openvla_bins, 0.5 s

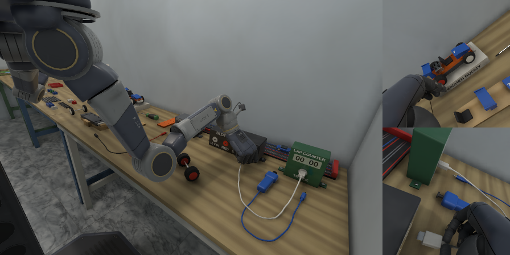R 200 131 674, 7 82 57, 67 39 -64, 0, tips 17 37 106, 20 52 108, 7 45 63, -10 43 56, -22 42 51. L -609 -271 1086, -4 91 40, -62 29 -72, 96, tips 15 12 123, 21 -106 124, 4 -106 125, -13 -107 122, -28 -104 102. Base. Camera 414, 4 -91 -41

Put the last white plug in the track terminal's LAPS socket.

136 123 137 127 123 127 1 128 128 128 128 128 128 128 128 128 128 128 128 128 128 128 128 128 128 128 128 128 255 128 128 128 128 128 128 128 128 128 128 128 128 128 128 128 128 128 128
